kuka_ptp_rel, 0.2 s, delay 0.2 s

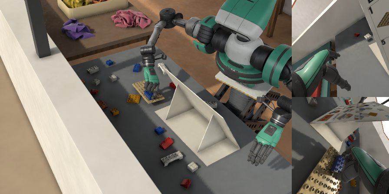R joints 127 99 -121 128 -79 48 123, 440 -287 55, 30 -8 -95, 29 96 1, 36, tips 15 14 124, 15 86 125, 6 45 62, -10 43 56, -22 41 51. L joints 13 64 23 127 62 -88 24, 473 364 147, 0 1 -100, -100 0 0, 96, tips 15 12 123, 21 -106 124, 4 -106 125, -13 -107 122, -28 -104 102. Torso joints 149. Base. Camera 1455 725 1189, -54 -56 -63, -72 70 0

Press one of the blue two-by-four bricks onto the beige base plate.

R: PTP_REL {A1 -0.06, A2 3.32, A3 -2.36, A4 1.60, A5 -1.13, A6 -0.21, A7 -2.43}
R: GRIP(21.2)
R: SET_thumb({thumb_x -1.4, thumb_y -1.0, thumb_z -1.0})
L: PTP_REL {A1 -0.08, A2 -0.03, A3 -0.20, A4 -0.08, A5 -0.14, A6 0.16, A7 -0.02}
SET_torso({t1 0.8})
